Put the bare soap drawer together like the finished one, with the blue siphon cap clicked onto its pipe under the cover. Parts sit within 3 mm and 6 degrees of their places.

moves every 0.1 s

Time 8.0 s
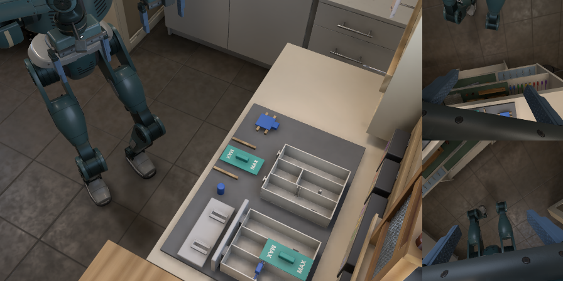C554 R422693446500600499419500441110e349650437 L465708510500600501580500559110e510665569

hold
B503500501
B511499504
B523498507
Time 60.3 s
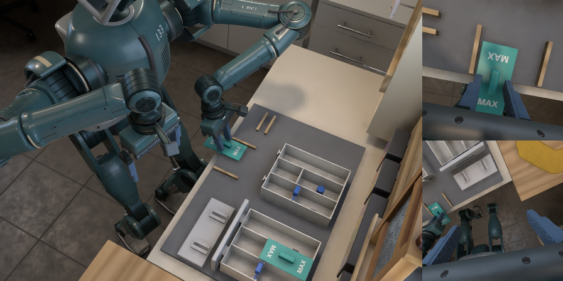C554 R469693378500600500431500428110e398656362 L510769444522597487450500414036e557691490

L500500500
L500500500500500500464
hold
hold
hold
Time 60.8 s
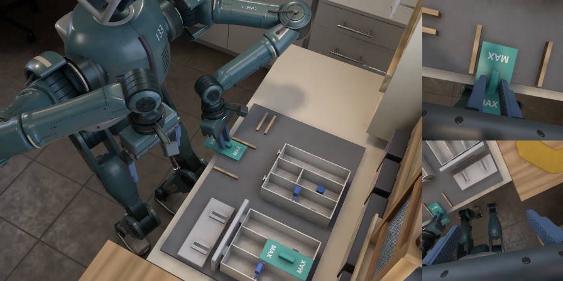C554 R469693378500600500431500428110e398656362 L510769444522597487450500414017e557691490

hold
hold
hold
hold
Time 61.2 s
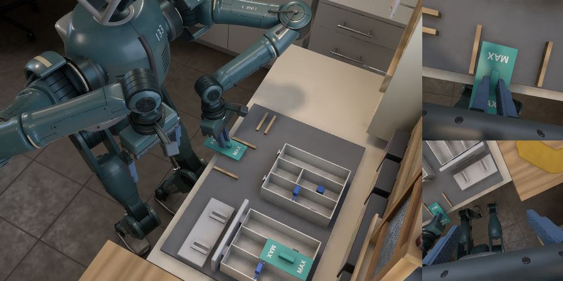C554 R469693378500600500431500428110e398656362 L510769444522597487450500414013e557691490

L500492499
L503483498e499485503
L511477493
L521475486500499500500
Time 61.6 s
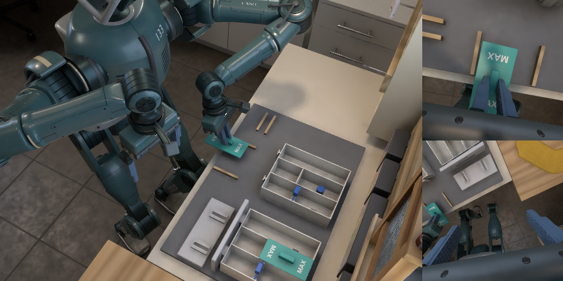C554 R469693378500600500431500428110e398656362 L512763443522597487450500414013e557686492

L533474478
L542474473
L547474470
L549477469e499490506
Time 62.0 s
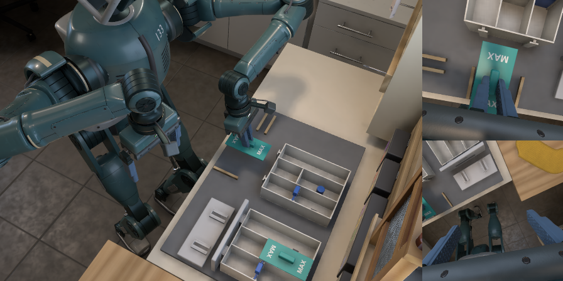C554 R469693378500600500431500428110e398656362 L528753432522597487450500413013e558681498

L551481468
L551486468
L552492467500500499500
L552498467
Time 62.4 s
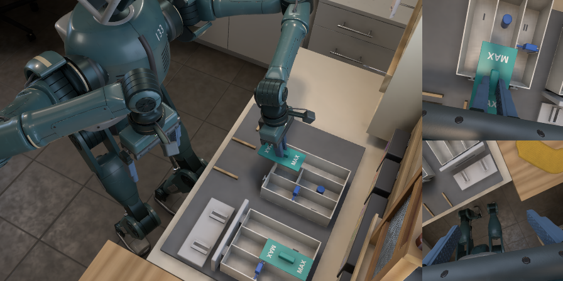C554 R469693378500600500431500428110e398656362 L550746417522597487451500413013e557680496

L550503468
L547506470500499499500
L538509476
L528510482
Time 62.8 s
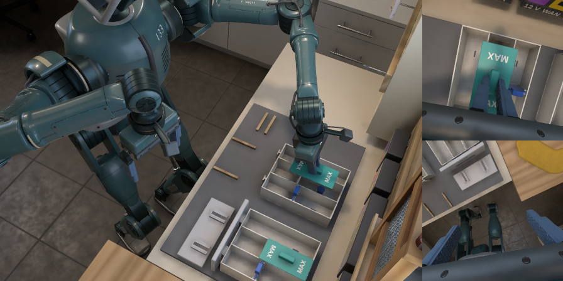C554 R469693378500600500431500428110e398656362 L569748405522597488451500413013e555684486

L516513489
L506516495
L501512499
hold
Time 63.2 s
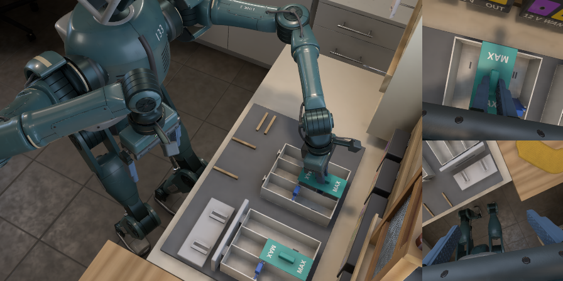C554 R469693378500600500431500428110e398656362 L573754402522597487451500413013e554688483

hold
hold
L499502499500500501500
L498504499
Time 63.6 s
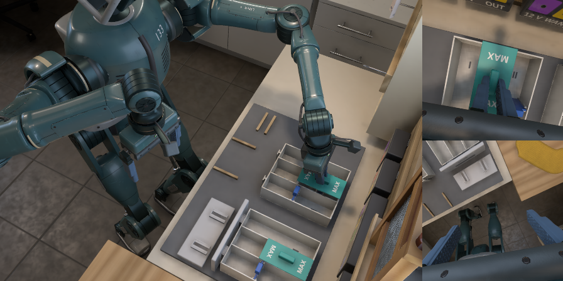C554 R469693378500600500431500428110e398656362 L573754402522597487451499413013e554688483

L498506499
L499508500500501500500
L500509500e499500497
L500508500e499499497
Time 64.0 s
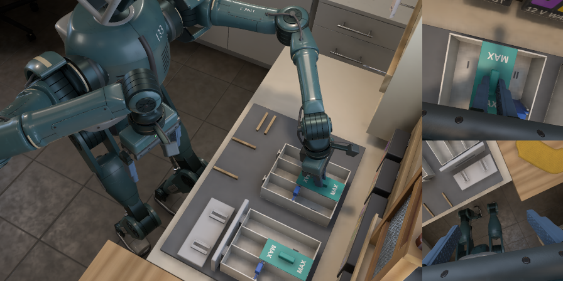C554 R469693378500600500431500428110e398657362 L573758401521597487451499413013e554689482

L499504500e500501499
hold
L500502501
hold
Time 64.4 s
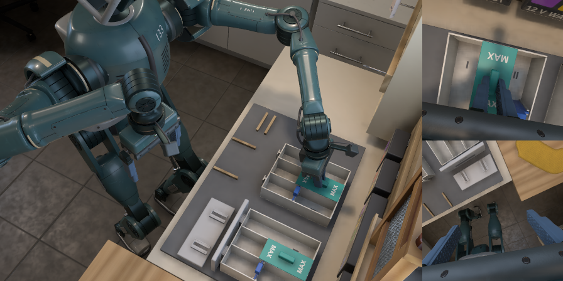C554 R469693378500600500431500428110e398656362 L572758401522597487451499413013e554689482

hold
hold
hold
L500501501501500500514
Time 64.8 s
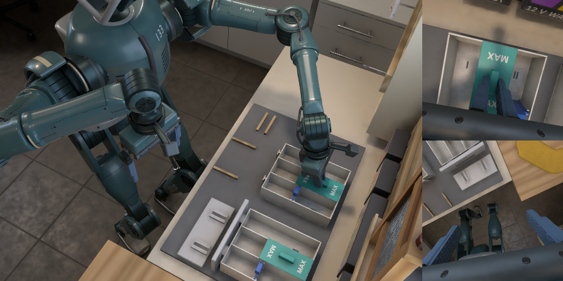C554 R469693378500600500431500428110e398657362 L572758401522597487451499413013e554689482

L500500500
hold
hold
hold
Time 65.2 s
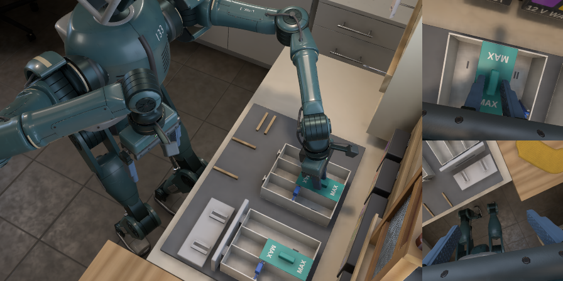C554 R469693378500600500431500428110e398657362 L572758401522597487451500413027e554689482

hold
hold
hold
R499500507500500500460 L500492500
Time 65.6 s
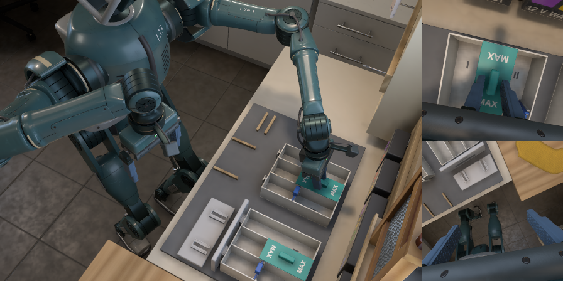C554 R469693378500600500431500428110e398657362 L572758401522597488451500413027e554689482

R497500516500500500460 L499483500
R495500527500500500460 L494478499500503500500
R493500536500500500460 L486481496501508501540
R492500540500500500460 L472487492503516501540
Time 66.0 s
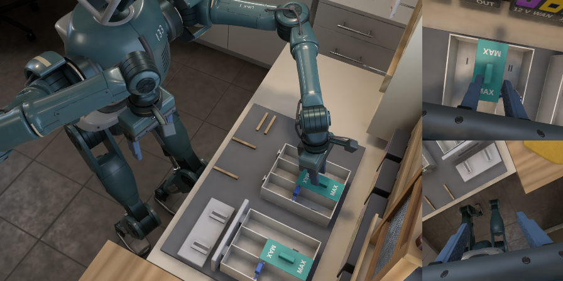C554 R467693390500600500431500428074e398655364 L568749400520597487444500417037e554686482

R492500539500500500460e503487508 L459494488505524501540
R494500531500500501468e503487508 L450498486506530501540
R496500521 L446498485506532502537
R498500510501500500500 L444498485506533502500
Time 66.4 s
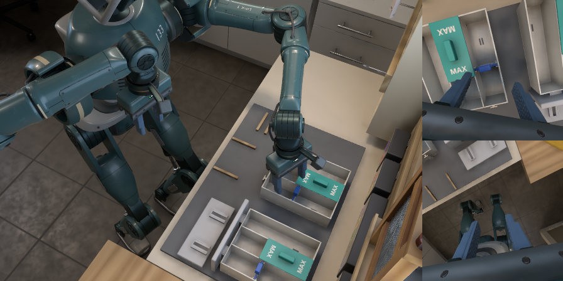C554 R465693402500600499431499428038e400650367 L547748395513598488414505450073e551684477

L444498484506533502500
L444498484506533502500
L445498485506533502500
L445498485506533502500
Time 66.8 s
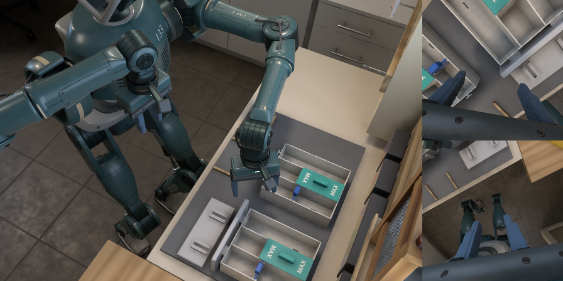C554 R465693402500600500431500428038e400650367 L523747389505600492400505497088e544684466

L444499486506533502500
L447501486505531502500
L452506488505529501500
L464515491504522501500
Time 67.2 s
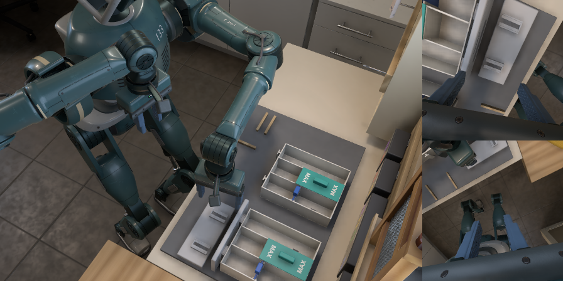C554 R465693402500600500431500428038e400650367 L501749384501600499409501541088e533686454

L476524494502514501500
L489525496501507501500
L496521499500503500500
L499512500
